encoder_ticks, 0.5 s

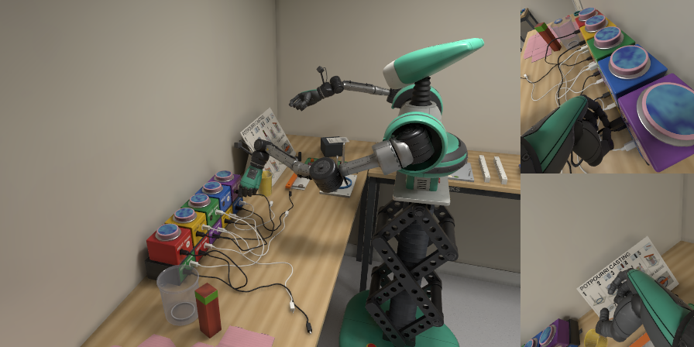R joints 61 78 -47 120 59 -49 115, 550 -243 362, 51 72 -47, 76 -63 -16, 16, tips 17 25 107, 17 69 108, 7 44 74, -10 40 66, -21 39 60. L joints 66 15 -58 58 28 -95 129, 646 159 102, 31 -25 -92, -2 -97 26, 0, tips 16 -39 106, 19 -54 109, 7 -45 63, -10 -43 56, -22 -41 51. Torso joints 344. Base. Camera 49 1494 895, 33 -84 -43, -94 -35 -4
2741,2930,1508,3408,2716,1488,3361,16,17,25,107,17,69,108,7,44,74,-10,40,66,-21,39,60,2794,2215,1384,2708,2364,972,3519,0,16,-39,106,19,-54,109,7,-45,63,-10,-43,56,-22,-41,51,344,0,0,2048

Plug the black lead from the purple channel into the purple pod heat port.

2741,2929,1508,3406,2716,1488,3359,16,17,25,107,17,69,108,7,44,74,-10,40,66,-21,39,60,2799,2210,1384,2697,2363,977,3516,0,19,-52,99,22,-39,99,7,-45,63,-10,-43,56,-21,-41,51,344,0,0,2048
